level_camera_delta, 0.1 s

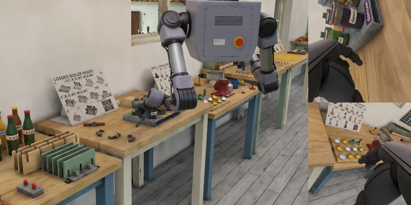R 526 392 2199, -1 100 6, -19 -6 98, 96, tips 15 -12 123, 26 105 124, 5 106 125, -16 106 122, -40 102 103. L -72 642 1856, -54 84 5, -8 0 -100, 59, tips 15 5 124, 25 -93 125, 5 -44 74, -11 -40 66, -27 -38 59. Base. Camera 709, 0 28 96, 100 -2 0

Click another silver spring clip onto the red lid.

R500500500t500500500 L487500489503494507487t500490500i499510500m500501501r500499499l500500500 B500500500
